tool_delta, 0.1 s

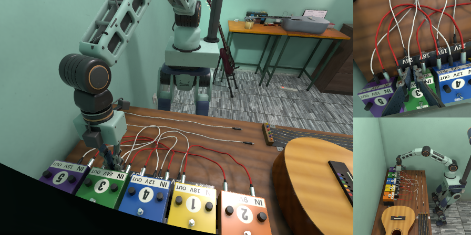R -176 435 253, -2 99 -11, 98 0 -18, 9. Base. Camera 545, 1 69 73, 100 -1 0

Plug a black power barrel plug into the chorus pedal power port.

R502500501500496500491 B500500500
